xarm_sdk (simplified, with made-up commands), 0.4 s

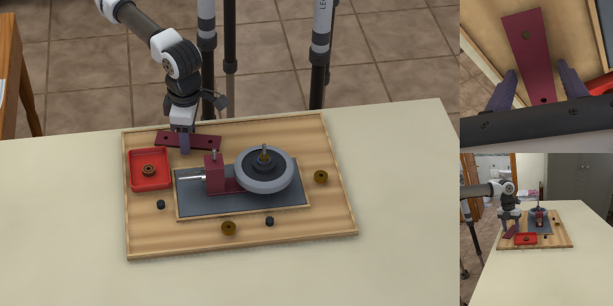R 627 -75 24, 0 0 -100, 100 8 0, 58. Base. Camera 1763 281 1227, -67 -15 -73, -21 98 -1
arm.set_servo_cartesian([627.0, -75.0, 24.1, 179.9, -0.2, 94.9])
arm.set_gripper_position(444)
base.move(0.0, 0.0, 0.0)

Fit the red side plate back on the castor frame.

arm.set_servo_cartesian([627.0, -74.9, 23.0, 180.0, -0.2, 94.9])
arm.set_gripper_position(241)
base.move(0.1, 0.0, 0.0)
